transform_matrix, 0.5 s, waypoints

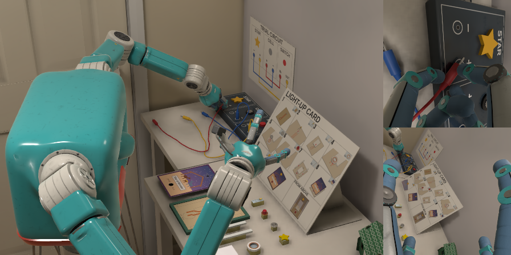R 438 -194 432, 32 94 -11, 94 -33 -12, 126, tips 0 -73 123, 72 0 123, 0 72 123, -72 0 123. L 418 719 45, 44 43 -79, 26 78 57, 0, tips 0 25 123, 13 0 123, 0 17 79, -13 0 123. Base. Camera 290 -1390 1159, 1 87 -50, 100 -2 -2
right matrix: 0.150 0.936 0.320 0.438 0.068 -0.333 0.941 -0.194 0.986 -0.119 -0.113 0.432; gripper: 0.126; thumb: 0.000 -0.073 0.123; index: 0.072 0.000 0.123; middle: 0.000 0.072 0.123; ring: -0.072 0.000 0.123
left matrix: -0.859 0.260 0.442 0.418 0.458 0.776 0.434 0.719 -0.230 0.575 -0.785 0.045; gripper: 0.000; thumb: 0.000 0.025 0.123; index: 0.013 0.000 0.123; middle: 0.000 0.017 0.079; ring: -0.013 0.000 0.123
base: 0.000 0.000 0.000

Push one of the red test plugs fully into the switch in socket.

right matrix: 0.149 0.936 0.320 0.438 0.068 -0.333 0.941 -0.194 0.986 -0.118 -0.113 0.432
left matrix: -0.828 0.220 0.516 0.412 0.459 0.795 0.397 0.721 -0.323 0.565 -0.759 0.042; middle: 0.000 0.017 0.080
